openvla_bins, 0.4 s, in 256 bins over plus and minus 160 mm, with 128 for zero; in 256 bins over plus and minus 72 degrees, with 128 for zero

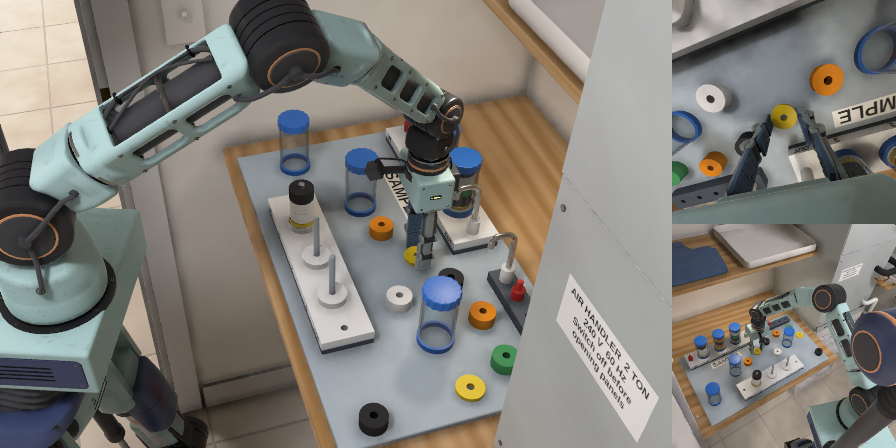R 139 40 1355, -1 73 68, -24 -66 71, 43. Base. Camera 989, 1 -73 -68

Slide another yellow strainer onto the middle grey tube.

125 118 119 128 128 128 72 128 128 128
